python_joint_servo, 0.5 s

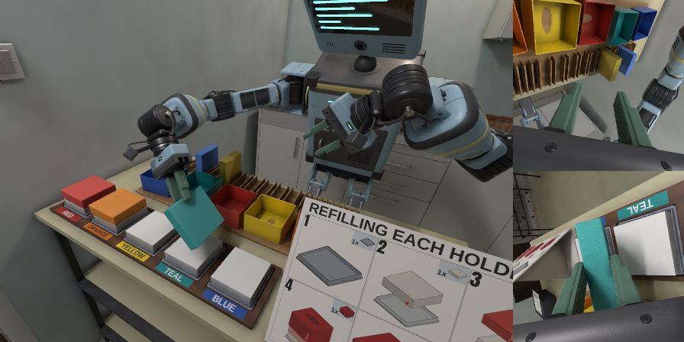R joints 104 37 -65 50 -72 70 12, 714 -284 982, 33 62 -71, 0 -75 -66, 28. L joints 110 17 -59 75 112 -86 56, 529 -29 1126, -22 -70 -68, 0 -70 72, 38. Torso joints 417. Base. Camera 1068 85 1339, -79 -38 -49, -46 88 5
right.servo_j([1.809, 0.654, -1.141, 0.868, -1.259, 1.223, 0.213])
right.gripper.move(0.028)
left.servo_j([1.921, 0.289, -1.022, 1.314, 1.958, -1.492, 0.982])
left.gripper.move(0.038)
torso.move(0.417)
base.move(0.000, 0.000, 0.000)

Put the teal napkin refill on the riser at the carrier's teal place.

right.servo_j([1.759, 0.637, -1.116, 0.820, -1.224, 1.191, 0.151])
right.gripper.move(0.025)
